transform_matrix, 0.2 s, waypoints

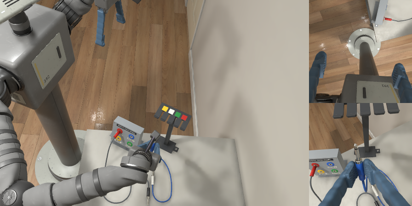R 597 -134 275, 3 70 -72, 100 -1 3, 11. L 328 90 551, 0 0 -100, -9 -100 0, 124. Camera 674 -562 1181, -13 56 -82, 93 35 9
right matrix: -0.015 0.999 0.029 0.597 0.717 -0.009 0.697 -0.134 0.697 0.031 -0.716 0.275; gripper: 0.011
left matrix: 0.996 -0.090 -0.001 0.328 -0.090 -0.996 -0.002 0.090 -0.001 0.002 -1.000 0.551; gripper: 0.124

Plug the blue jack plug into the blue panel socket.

right matrix: -0.002 0.999 0.054 0.569 0.846 -0.027 0.532 -0.138 0.533 0.047 -0.845 0.247; gripper: 0.000
left matrix: 0.996 -0.090 0.000 0.328 -0.090 -0.996 -0.002 0.090 0.000 0.001 -1.000 0.551
